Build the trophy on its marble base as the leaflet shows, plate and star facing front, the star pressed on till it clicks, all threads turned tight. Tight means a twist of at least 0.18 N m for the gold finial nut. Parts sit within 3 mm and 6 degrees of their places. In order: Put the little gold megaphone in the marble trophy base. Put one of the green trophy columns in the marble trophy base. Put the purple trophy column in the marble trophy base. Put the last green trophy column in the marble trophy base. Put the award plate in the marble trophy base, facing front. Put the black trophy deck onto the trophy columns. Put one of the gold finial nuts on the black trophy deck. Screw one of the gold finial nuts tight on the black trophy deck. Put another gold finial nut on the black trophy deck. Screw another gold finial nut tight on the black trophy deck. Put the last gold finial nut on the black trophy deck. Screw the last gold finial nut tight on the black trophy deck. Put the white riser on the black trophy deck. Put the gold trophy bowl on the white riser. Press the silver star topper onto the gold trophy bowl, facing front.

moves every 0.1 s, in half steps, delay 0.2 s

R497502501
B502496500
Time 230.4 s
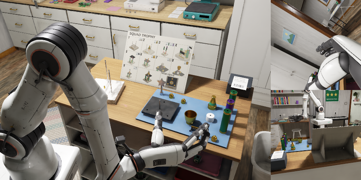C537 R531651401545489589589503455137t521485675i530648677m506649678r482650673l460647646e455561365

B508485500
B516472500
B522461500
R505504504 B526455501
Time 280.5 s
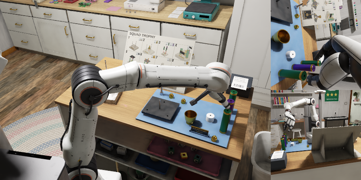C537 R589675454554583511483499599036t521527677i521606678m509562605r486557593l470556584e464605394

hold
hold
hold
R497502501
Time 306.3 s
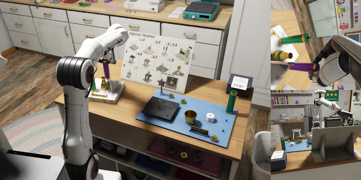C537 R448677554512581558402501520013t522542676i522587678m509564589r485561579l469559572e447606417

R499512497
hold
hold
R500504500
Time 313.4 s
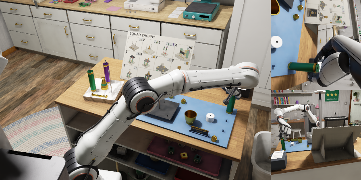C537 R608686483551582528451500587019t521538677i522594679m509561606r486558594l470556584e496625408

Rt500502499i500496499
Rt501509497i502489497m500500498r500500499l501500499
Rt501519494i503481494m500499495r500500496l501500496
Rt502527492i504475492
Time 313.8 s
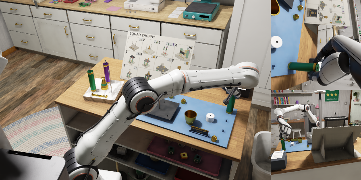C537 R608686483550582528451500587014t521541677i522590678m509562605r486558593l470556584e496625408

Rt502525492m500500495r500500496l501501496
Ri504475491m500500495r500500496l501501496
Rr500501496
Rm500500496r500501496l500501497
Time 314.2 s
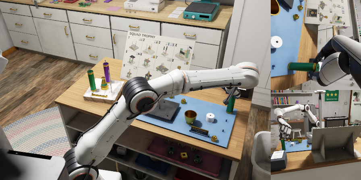C537 R608686483550582528451500587011t522543676i522589678m509561599r486557588l470557579e496625408

R496500500t501524493m500500496r500501496l500501497
hold
Rm500500496r500501496l500501497
hold
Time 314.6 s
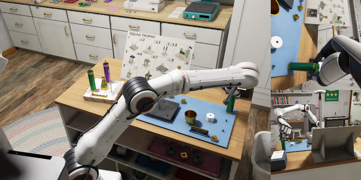C537 R607686483551582528451500587011t522543676i522589678m509561594r486558583l470558575e496625408

Rm500501497r499501497l500501498
R497498501
R497482501m500502498r499502499
R493464501
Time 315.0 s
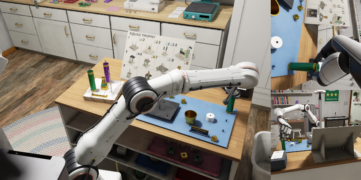C537 R607686483551582528451500587012t522543676i522589678m510562591r486559580l469559573e496625408

R465454508500498500500
R434456517500494500500
R413460525500492500500
R403466527499490502500
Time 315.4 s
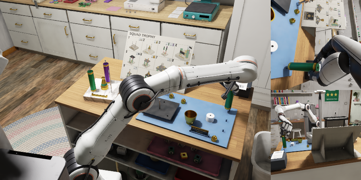C537 R601677485550581529450500586013t522543676i522589678m510564589r485560580l469559573e490620407

R401470526499486502500
R398470527499484502500
R401472526499484502500
R400474527500484504500
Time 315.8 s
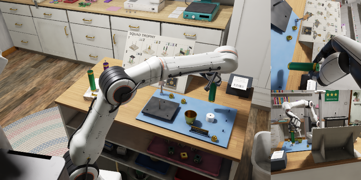C537 R579670491548581534442500582013t522543676i522589678m510564589r485560580l469559573e476611405

R400474527500484504500
R400474527498482504500
R398472527499480502500
R400472527499482502500
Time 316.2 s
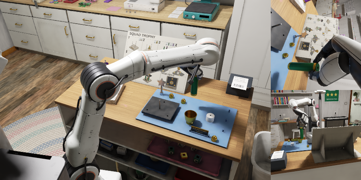C537 R558664497543581539433500574013t522543676i522589678m510564589r485560580l469559573e464606403

R400472527500482504500
R400474527500480504500
R400474527499480502500
R402474528499480502500
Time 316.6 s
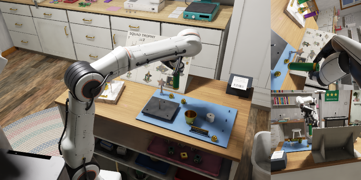C537 R536657504537581545423500564013t522543676i522589678m510564589r485560580l469559573e454604400

R400472527498480504500
R403472527500480504500
R402472528501480503500
R402474528499482502500
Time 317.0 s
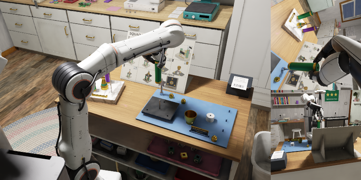C537 R514651510530582549415500553013t522543676i522589678m510564589r485560580l469559573e448602397

R400474527499482502500
R400472527501482503500
R402472528501484503500
R402472528501484503500
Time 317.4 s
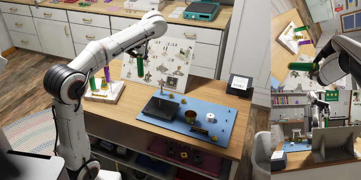C537 R492645516524582552409500541013t522543676i522589678m510564589r485560580l469559573e443602394

R400474527501484503500
R400478527501486503500
R402484528501488503500
R412492526501490503500
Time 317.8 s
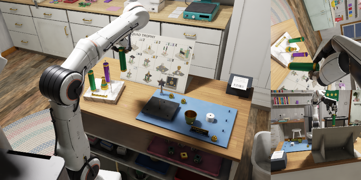C537 R470639522518582554405500531013t522543676i522589678m510564589r485560580l469559573e441602393

R436508518501492503500
R462522510
R485518504
R497506501
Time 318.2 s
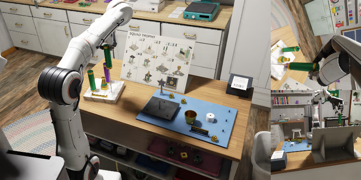C537 R456640527515583555404500526013t522543676i522589678m510564589r485560580l469559573e441602393

hold
hold
R500504500
hold
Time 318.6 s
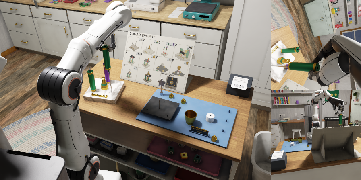C537 R455640527514582555403499526013t522543676i522589678m510564589r485560580l469559573e441602393

R501504503
R504506506502500501500
R504510506
hold
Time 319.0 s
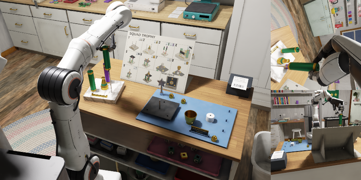C537 R456641528514582555403498526013t522543676i522589678m510564589r485560580l469559573e441602393

hold
R498502499
Rt500524493r500501499l500500499
hold
hold
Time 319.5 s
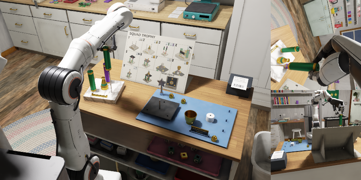C537 R456642528513582556403498526013t522543676i522589678m510564589r485560580l469559573e441602393

hold
R500502500
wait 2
R500504500
hold
R500506500
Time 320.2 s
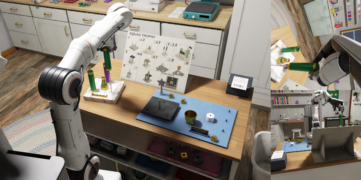C537 R456642528513582556403498526013t521543676i522589678m510564589r486561579l468559572e441602393

R500506500
R500510500
R500510500
R500510500
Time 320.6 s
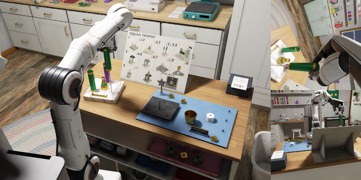C537 R456643528513582556403498526013t521543676i522589678m510564589r486561579l468559572e441602394

R501510498
hold
R500504500
hold
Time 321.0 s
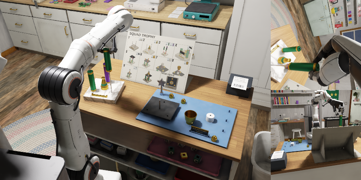C537 R456645528513582556403498526013t521543676i522589678m510564589r486561579l468559572e441602393

hold
R498516499
R498534499
R498554499
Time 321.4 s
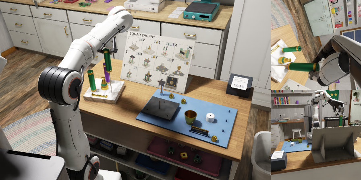C537 R456646528513582556403498526013t521543676i522589678m510564589r486561579l468559572e441602393

R498568499
R500574500
R500572500
R501572498
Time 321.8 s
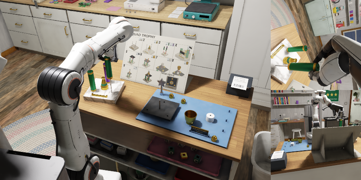C537 R456660528513582556403498526013t521543676i522589678m510564589r486561579l468559572e441602393

R499570497
R498566499
R500560500
R500546500
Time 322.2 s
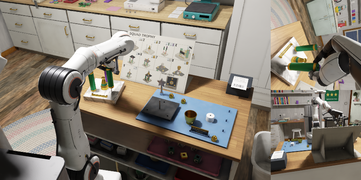C537 R456675528513582556404498526013t521542676i522589678m510564589r486561579l468559572e441602394

R500528500
R498514499
hold
R500506500
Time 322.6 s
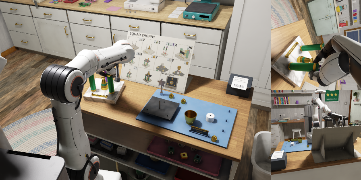C537 R456681528513582556403498526013t521542676i522589678m510564589r486561579l468559572e442602396

hold
Rt501518495i503481494
Rt500506499i501493499
Rt500499500i500501500
Rt500499500i500501500
Rt500498500i500502500
Rt501498500i500502500
Rt501495500i500506500m500499502r500499502l500499502
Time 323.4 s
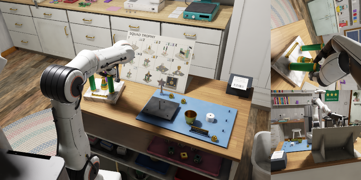C537 R456681528513582556403498526016t520540677i522591678m510564589r486561579l468559572e442602396

Rt501493500i500508500m500500503
Rt500495500i500506500m499498510r500497508l501497507
Rt500498500m499500508r500498505l501499504
Rm499500509r500496506l502498508
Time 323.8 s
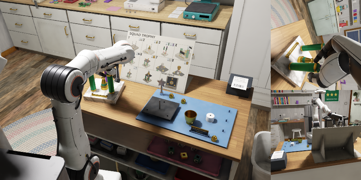C537 R456682528513582556403498526026t521534677i522599679m509563593r486559582l468558575e442602396

Rm500500503r500499507l501499506
Rm500500503
R500500500m500500503r500501505
R500496500l501500501
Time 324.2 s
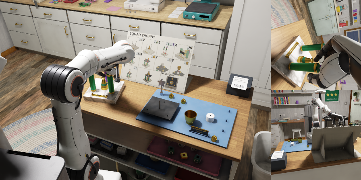C537 R456682528513582556403498526026t521534677i522600679m509562601r486557592l469556583e442602396

R498484499m500500503l501500501
R498470499m500500502
R500462500
R501464498m500500501
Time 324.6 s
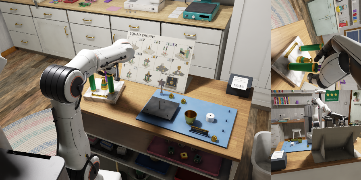C537 R456678528513582556403498526026t521534677i522600679m509562604r486557594l470556584e441602395

R500480500
R500496500
hold
hold
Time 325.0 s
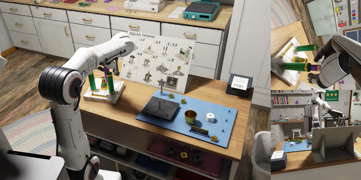C537 R456672528513582556403498526026t521534677i522600679m509562605r486557594l470556584e441602394

hold
Rt500495501i500507501m499500506
Rt500480503i501521503m499502528
Rt500463501i504536501m497531559
Rt500460498i510539497m497577563
Rt500471496i508526496m500573541
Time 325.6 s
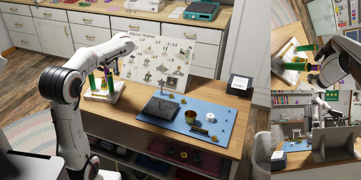C537 R456672528513582556403498526045t521522679i522615681m508561624r486557594l470556584e441602394

Rt500485497i508513497m503549512
Rm503524501
Rm502513500
hold
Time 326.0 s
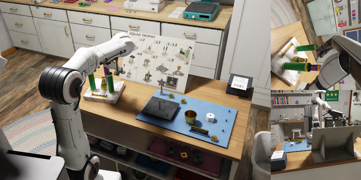C537 R456672528513582556403498526137t521485676i533648677m508638678r486557594l470556584e441602394

R500498500t500502501i500497501m500496500
R504480500502502501500t500507501i500492500m500489500
R512460497501508503500t500512501i500489500m500488500
R531450495493518505500t500513501i500491499m500488500
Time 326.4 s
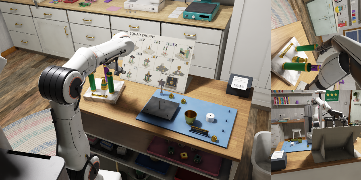C537 R456672528513582556404498526137t521485676i534645678m509646678r486557594l470556584e441602394

R549450495486526511500i500490500m500488500
R559464497482530514500i500488500m500488500
R560480496481530513500i500488500m500488500
R557492496481530513500t500501498i500489500m500488500
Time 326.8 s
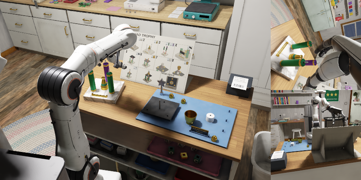C537 R464661527516586548409494540109t521501679i534631678m509630678r486557594l470556584e442602394

R555496497481530513500t500508499i500488500m500488500
R552498498481530513500t500510500i500488500m500488500
R552500498481530513500t500511500i500488500m500488500
R550504497481528513500t500512500i500488500m500488500
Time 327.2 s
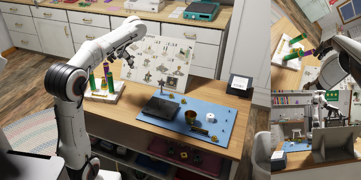C537 R477659525515594531421493561089t521505677i534615678m509615678r486557594l470556584e445603400

R548504497481528513500t500511500i500488500m500488500
R546504498481530511500t500511500i500488500m500488500
R544506497481530511500t500511500i500495500m500495500
R544506497481532511500t500512500i500495500m500495500
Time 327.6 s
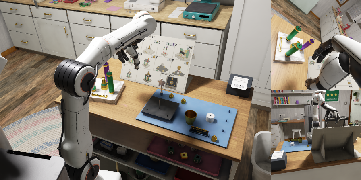C537 R488659523509599513437495578060t521519677i534600678m509599678r486557594l470556584e451604407

R544506497483532512500t500512500i500496500
R542506496484530510500t500512500
R541508493484530510500t500503499m500497499
R537508491484532510500t501512497i499494498m500494497r500500497l500500498
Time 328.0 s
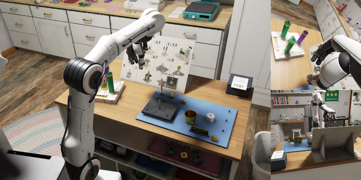C537 R497661522500600498458502591039t521533677i534593678m509593678r486557594l470556584e456606413

R537506491482532509500t500504500i500501500m501500500r500500499l501500500
R537504491484532510500t500508499i500497499m500498499r500500499l500500499
R538508490485532508500t501514497i499494499m500495499r500501497l500501497
R537508487485532508500t500499500i500501500m500501500r500500501l500500501
